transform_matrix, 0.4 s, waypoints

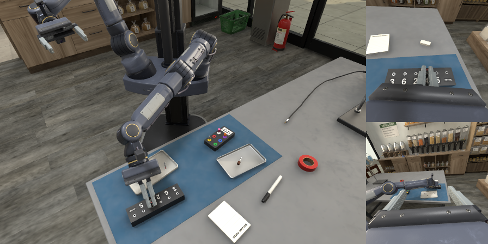R 443 -246 378, 64 74 -22, 75 -66 -3, 110. L 827 91 50, 69 39 -61, 50 -87 0, 6. Camera 1159 259 701, -73 -12 -68, -12 99 -4
right matrix: 0.163 0.754 0.636 0.443 0.149 -0.656 0.740 -0.246 0.975 -0.025 -0.219 0.378; gripper: 0.110
left matrix: 0.533 0.496 0.686 0.827 0.305 -0.868 0.391 0.091 0.789 0.001 -0.614 0.050; gripper: 0.006

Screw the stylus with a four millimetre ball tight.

right matrix: 0.162 0.754 0.636 0.443 0.150 -0.656 0.740 -0.246 0.975 -0.024 -0.219 0.378
left matrix: 0.584 0.303 0.753 0.827 0.184 -0.953 0.241 0.092 0.790 -0.002 -0.613 0.049; gripper: 0.003
